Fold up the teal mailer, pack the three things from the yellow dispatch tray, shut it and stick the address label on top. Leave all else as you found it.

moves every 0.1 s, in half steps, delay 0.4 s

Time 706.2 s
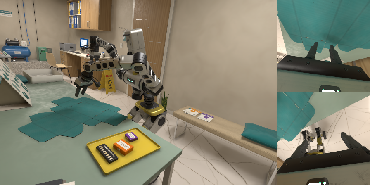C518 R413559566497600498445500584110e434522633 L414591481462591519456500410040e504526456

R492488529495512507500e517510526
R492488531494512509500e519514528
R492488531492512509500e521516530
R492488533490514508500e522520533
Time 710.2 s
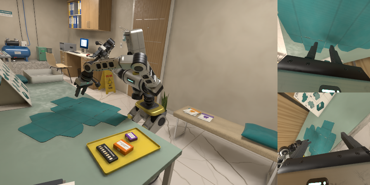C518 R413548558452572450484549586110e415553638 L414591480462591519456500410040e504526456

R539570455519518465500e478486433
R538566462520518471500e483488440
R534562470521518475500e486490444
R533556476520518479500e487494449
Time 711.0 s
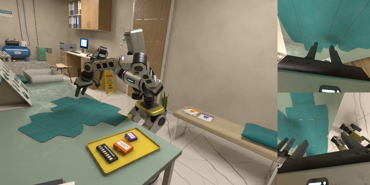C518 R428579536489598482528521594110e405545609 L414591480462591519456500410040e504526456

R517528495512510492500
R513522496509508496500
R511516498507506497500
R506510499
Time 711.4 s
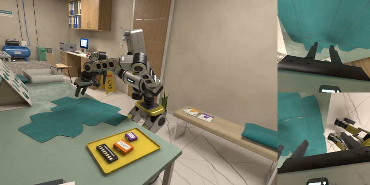C518 R434588534497600494540506591110e404545601 L414591481462591519456500410040e504526456

hold
R502500500500500500500
hold
hold
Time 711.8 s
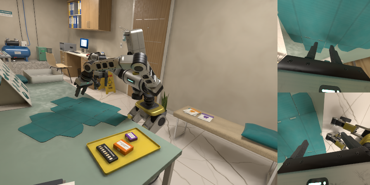C518 R436592533500600500544500590110e404545597 L414591480462591519456500410040e504526456

R500506500500500500460 L500506500500500500504
R500534500500500500460 L500536500
R500566500500500500460e493522497 L500568498
R502582498500500500460 L500584498e484536479
R502580498500500500460 L502582498
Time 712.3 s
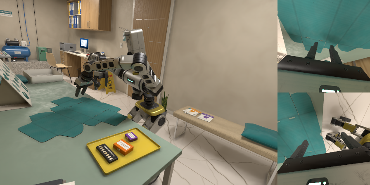C518 R436592533500600500544500590099e404545597 L414591481462591519456500410044e504526456

R502574498500500500469 L502574498
R500566500 L500564498e485536485
R500548500 L500546500e489532484
R500530498 L500530500
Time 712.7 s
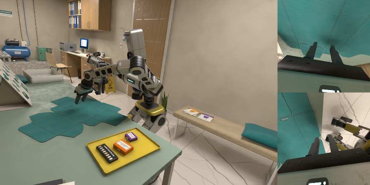C518 R437608533500600500544500590019e402552596 L414607480462591519456500410044e500532452

L502514500
R500506500
hold
hold
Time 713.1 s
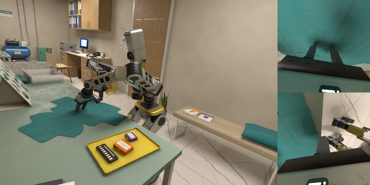C518 R437619533500600500544500590000e400557594 L414617480462590519456500410044e498538450

R495504493 L500512500
R490504486 L500514502
R489504484
R492500486 L500516502
R494490491
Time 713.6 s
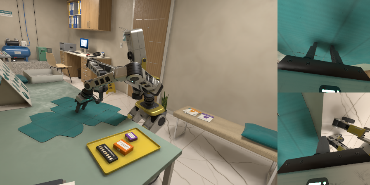C518 R437619533499600500544501590000e400557594 L414617480461590519456500410044e498538450

R494478491
R492466486
R491462484
R490460480
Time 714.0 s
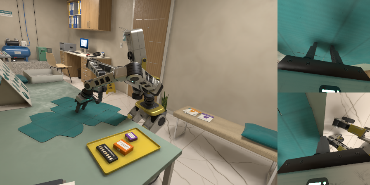C518 R436618531500600501544499590000e400557593 L414617480461590519456500410044e498538450

R491470482
R503518505491500502500
R513562527487500506500
R507552516484500507500e497518526
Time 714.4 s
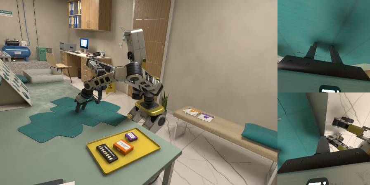C518 R435612529500600501544499590000e401554592 L414617480461590519456500410043e498538450

R496514491487500506500
R488480479487500506500
R488458479487500504500
R484446468484500501500
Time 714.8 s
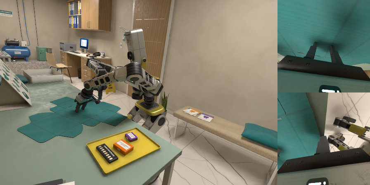C518 R436618532497600496544505590000e400557596 L414617480461590519456500410043e498538450

R476444453481498494500
R468454441480496488500
R464466434481496482500
R464484432482496476500
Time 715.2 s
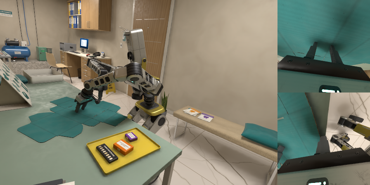C518 R434613528494599486544515589000e401555598 L414617480461590519456499410043e498538450

R465500438484494475500
R470514445483492474500
R471524450481494474500
R475538459482494476500e494544497
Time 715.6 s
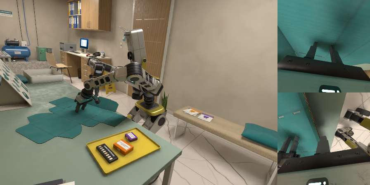C518 R429603517505596473543522587000e400557599 L414617480461590519456500410043e498538450

R480544468485494481500e496538497
R487534481492496488500
R494516497498498491500
R504494513508500491500
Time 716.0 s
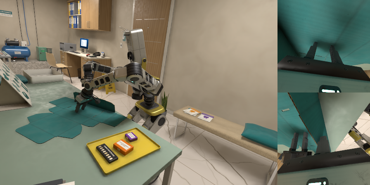C518 R423606506525589462543524587000e399566597 L414617480461590519456500410043e498538450

R511472529516500489500
R520462543523500488500
R526464556525500486500 L507508505
R536472570523500488500 L531466510498502502500
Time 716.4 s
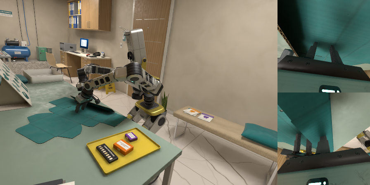C518 R421610503534584458543525587000e398569598 L414617480461590519456500410043e498538450

R533482582518500491500 L560420518497502506500
R500498586514498503500 L574396530496500511500
R458514582512498512500 L578410548494500509500
R436520579511500516500e516496566 L581440568493500507500
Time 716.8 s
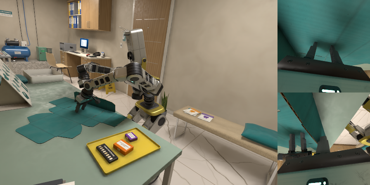C518 R426603513542586472545507589000e399565601 L415617480462590519456500410044e501536450

R432520579509500518500 L584466583491500504500e549454530
R435520575509500518500 L581482589491500502500e530470522
R443518566509500516500 L570488581493500503500e518476522
R463512544506500509500 L545494553496500501500e508482520
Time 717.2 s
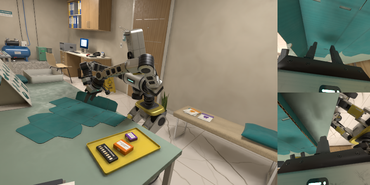C518 R423603531538590481545500589000e402565615 L431597488455588515456493411044e518521454

R484506521503500505500 L520498524498500500500
R493504505 L505500507
hold
hold
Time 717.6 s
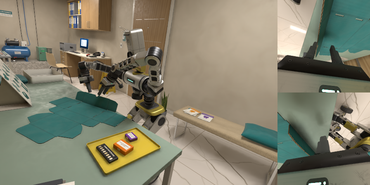C518 R410607546527595486545500589000e405566625 L447593506452587510456486411044e523515459

hold
R502500500 L497520493
L494540487e478514490
L491550484e471524480
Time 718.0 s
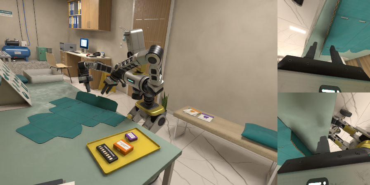C518 R408608548526596487545500589000e405566625 L448593508453587510456486411044e523515459

L490548486e470522486
L490548486
L492542486
L496526491
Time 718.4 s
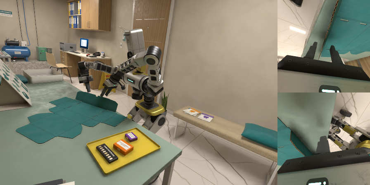C518 R409608548526596487545500589000e405566625 L447600505453588510456486411044e519517457

hold
L500502500
hold
hold
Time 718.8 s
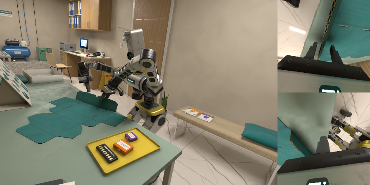C518 R408608548526596487545500589000e405566625 L445609503453588510456486411044e514520456

R497500495500498500540 L498498498500498500460
R492500490500498500540 L497498493500498500460
R492500488500498500540 L497498493500500500467
R494500491500500500516 L501500494
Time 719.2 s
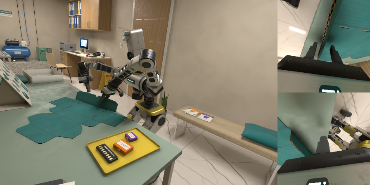C518 R409608548526596487545500589000e405566625 L445609503453587510456486411044e514520456

R509500494500510500500 L502502488502510498500
R527500497500518500500 L505502483505518497500
R535500499500522500500 L506502481505522497500
R535500499500522500500 L505502483505522497500
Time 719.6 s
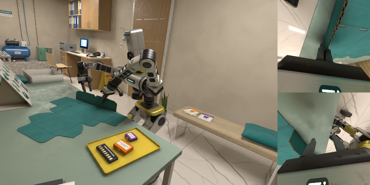C518 R407608546526596487544500590056e404566623 L445608502452587510456486411003e515520455

R533500496500522500500 L505502483505522497500
R532500494500522500500 L503502482505524495500
R532500494500522500500 L501502482505524495500
R531500496500522500500 L499502482505522495500
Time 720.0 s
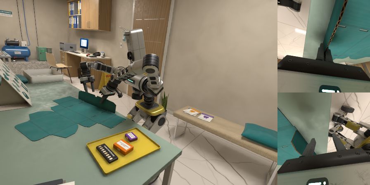C518 R414608545524596483557500582056e405566626 L446608498456588519444490418003e520528447

R530500493500522500500 L499502482505522497500
R528500491500522500500 L499502482505522497500
R526500491500520498500 L497502483505522497500
R522500494500518498500 L497502485503518496500
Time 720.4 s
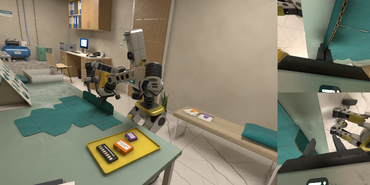C518 R421608544521596479570500571056e406565627 L446608494463588529430495428003e523537440

R515500495500512500500 L498502489503512496500
R509500498500506500500 L499502496502506498500
R502500498
L498502500
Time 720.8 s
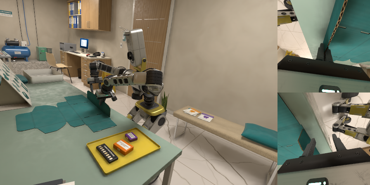C518 R426608542518596477580500560056e406564626 L446608490471588537420499440003e524543437

hold
hold
R472500488496498497500
R444500475493498497500
R444502465489498492500
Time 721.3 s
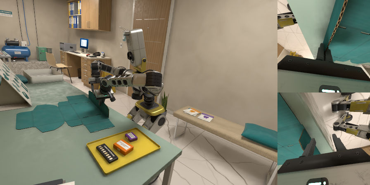C518 R427608542517596476582500557056e406564625 L446608490473588538419500442003e524544436

R459500458485500491500e494504489 L500502500500502500500
R474500452485502491500
R490498447485500491500
R504500446485500491500 L502502502
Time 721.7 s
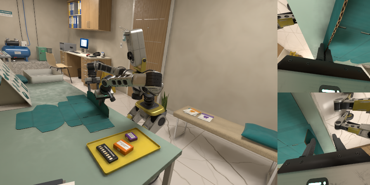C518 R419608537521594472581500559056e405566624 L446608489472588538419500441003e524544436

R516500450487500491500
R528500459
R537500466
R541500477
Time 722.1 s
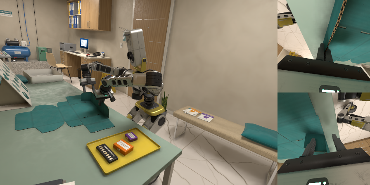C518 R416608526527588462581500559056e403567619 L446608489472588538419500441003e524544436

R539500487
R525500495
hold
hold
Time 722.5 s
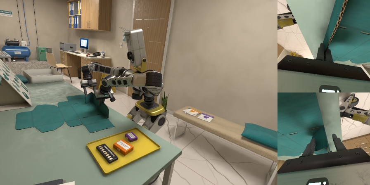C518 R423608519529587460581500559056e401567613 L446608489473588538418500442003e524544436

hold
R499500496500500500460
R497500493500500500460
R497500493500500500460
R497500493500500500488
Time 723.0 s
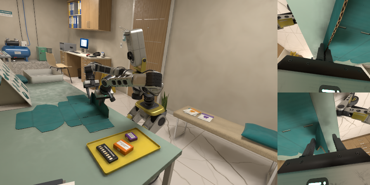C518 R427608518529587460581500559056e401567612 L446608489473588538418500442003e524544436

hold
hold
hold
R504500499500498498497
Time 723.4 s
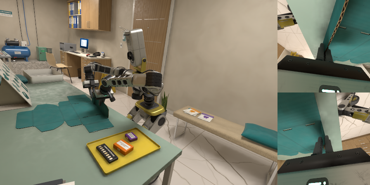C518 R426608517528587459582501558009e400567611 L446608490473588539418500443003e523544436

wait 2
L506466489500500502540
L519432477498500500540e540480504
R502500500e500496500 L544424474493500497533e554474506
Re500494500 L568442476487500491500e562480506
L594478477482498486500e569490503
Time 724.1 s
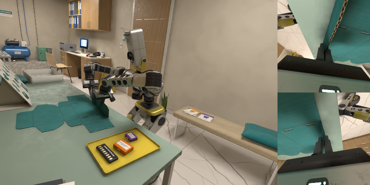C518 R426608517528587459582500558008e400567610 L446605489473588538418500442023e525544436

L604518479477498483500e567502501
L577562478484500489500e546522493
L537588475e523538486
L497564463502500498500
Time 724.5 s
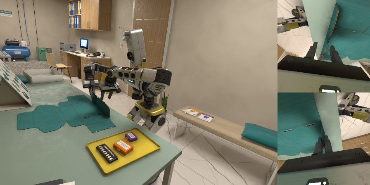C518 R426608517529587459581500558008e400566610 L461594483478593531419500442043e539540437

L470524456506500503500
L455502461511500508500
L448500474514498511500
L445500491514498511500
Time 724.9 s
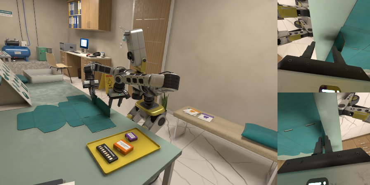C518 R426608517529587459581500558008e400566610 L470607477482595525419500442056e545546435

R502502502500498500504 L446498508512500510500
R504502503500496498500 L451498521512500510500e467496500
L458498531510500510500
L470500539507500505500
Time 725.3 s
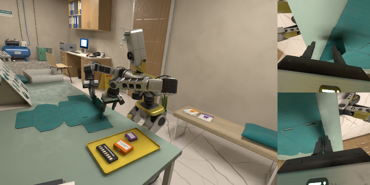C518 R426607516528587459582500557009e400566610 L459608472476591534419501442055e541549433

L481502545
L491500547
L500500543
L503500527
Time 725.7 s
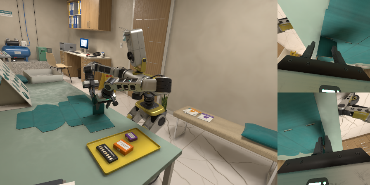C518 R426608517529587459581500558008e400566611 L450608478471587540419500442056e534548433

hold
hold
hold
L496500499500500500460
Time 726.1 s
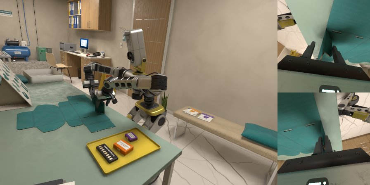C518 R426608517529587459581500558008e400566610 L449608486471587540419500442056e530546434

L494500499500500500460
L492500500500500500460
L494500501500500500486
R500500500 L494500499
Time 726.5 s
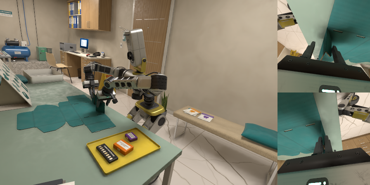C518 R426608517529587459581500558008e400566610 L449608486471587540419500442052e530546434

hold
R502500500500498500500
L498500502500500500497
hold
